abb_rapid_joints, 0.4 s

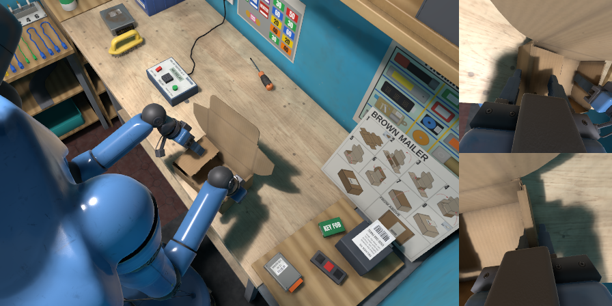R joints -13 -6 105 -9 -83 15, 461 -162 22, 31 -8 -95, -5 -100 7, 16. L joints -13 -3 111 17 -83 16, 473 57 85, 32 -37 -87, -5 -93 37, 54. Torso joints 818. Base. Camera 56 -467 1188, 38 33 -87, 66 -75 0
T_ROB_R: MoveAbsJ [-13.1,-5.8,105.3,-8.8,-82.7,15.0], vmax, fine, tool0;
T_ROB_R: g_MoveTo 16.0;
T_ROB_L: MoveAbsJ [-13.3,-3.4,111.1,16.7,-83.3,15.8], vmax, fine, tool0;
T_ROB_L: g_MoveTo 53.7;
Set_torso [818.1];
Set_base [0.0,0.0,0.0];

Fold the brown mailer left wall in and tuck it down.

T_ROB_R: MoveAbsJ [-14.0,-5.7,104.6,-10.4,-82.6,15.4], vmax, fine, tool0;
T_ROB_R: g_MoveTo 11.8;
T_ROB_L: MoveAbsJ [-3.7,-4.9,108.2,35.1,-80.6,9.3], vmax, fine, tool0;
T_ROB_L: g_MoveTo 64.0;
Set_base [0.1,0.0,0.0];
